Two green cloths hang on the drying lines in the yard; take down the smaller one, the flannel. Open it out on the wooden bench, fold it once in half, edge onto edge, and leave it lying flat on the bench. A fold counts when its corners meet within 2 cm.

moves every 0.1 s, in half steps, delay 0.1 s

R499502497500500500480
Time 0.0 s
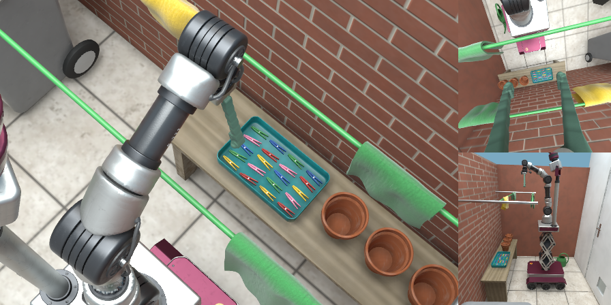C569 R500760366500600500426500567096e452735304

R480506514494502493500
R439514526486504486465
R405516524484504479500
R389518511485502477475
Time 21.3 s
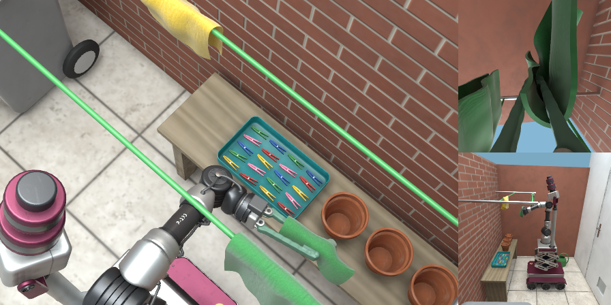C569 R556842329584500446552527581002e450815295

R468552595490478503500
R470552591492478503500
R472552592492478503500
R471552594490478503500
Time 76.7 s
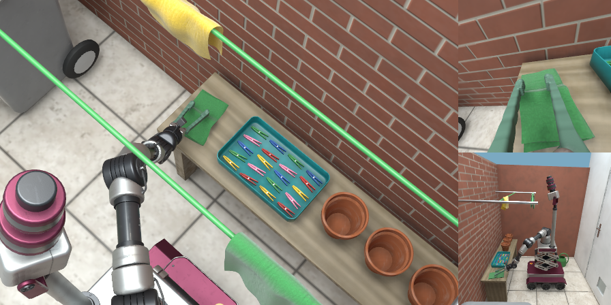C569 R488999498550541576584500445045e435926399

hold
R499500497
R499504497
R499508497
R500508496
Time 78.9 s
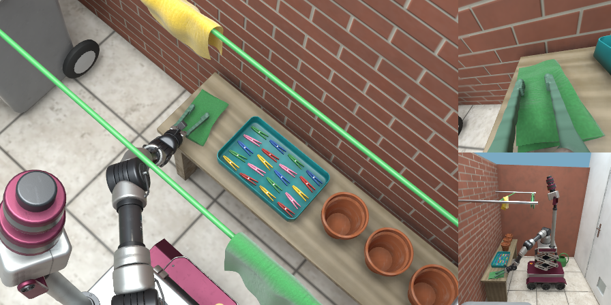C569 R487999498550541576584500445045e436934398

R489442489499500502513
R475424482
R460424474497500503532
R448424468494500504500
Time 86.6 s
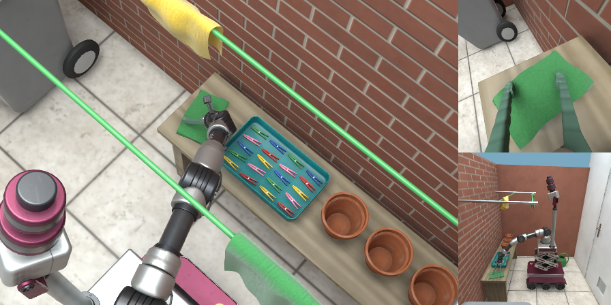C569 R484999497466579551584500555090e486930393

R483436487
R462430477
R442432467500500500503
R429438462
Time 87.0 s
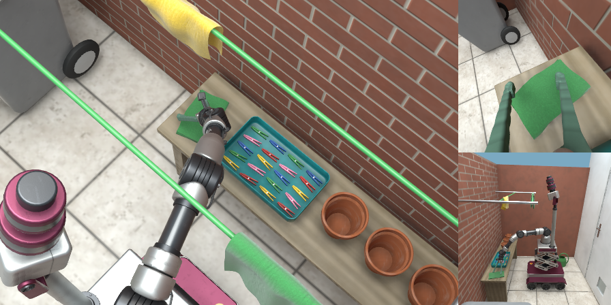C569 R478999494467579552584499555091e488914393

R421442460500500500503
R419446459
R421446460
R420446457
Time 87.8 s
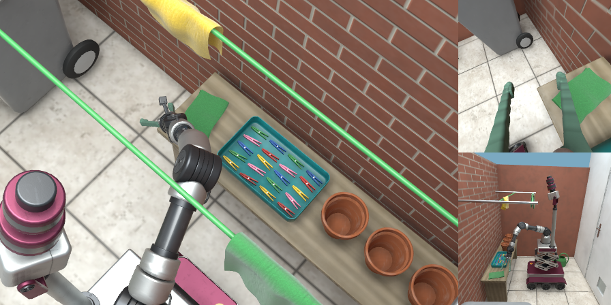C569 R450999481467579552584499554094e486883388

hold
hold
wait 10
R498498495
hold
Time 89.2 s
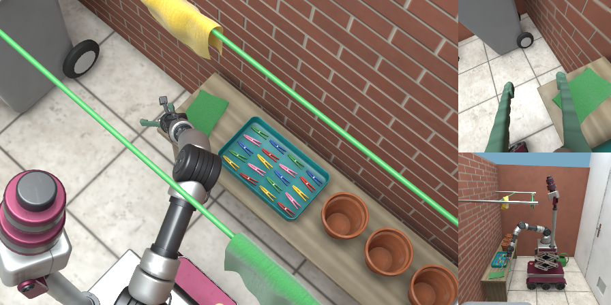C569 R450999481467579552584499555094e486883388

hold
R499500497
done
